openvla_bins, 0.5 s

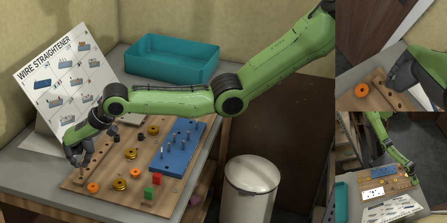R -236 140 1111, -2 83 56, -100 -1 -2, 0, tips 15 37 124, 17 56 125, 6 44 66, -10 42 57. Base. Camera 808, 2 -83 -55

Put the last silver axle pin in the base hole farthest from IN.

191 97 165 128 157 149 1 128 128 128 128 128 128 128 128 127 128 128 128 128 128 128
